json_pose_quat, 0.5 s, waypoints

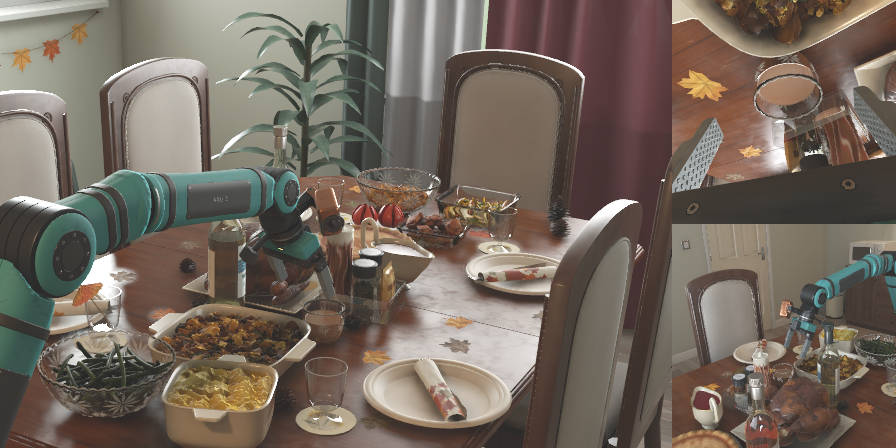R 1014 -55 895, 43 -9 -90, 21 98 0, 110. Camera -638 -995 1644, 84 45 -31, 48 -88 4
{"arm": {"position": [1.014, -0.055, 0.895], "rotation": [0.223, 0.105, 0.969, -0.024], "gripper": 0.110}}

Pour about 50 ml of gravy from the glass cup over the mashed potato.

{"arm": {"position": [1.034, -0.059, 0.873], "rotation": [0.236, 0.107, 0.966, -0.025]}}
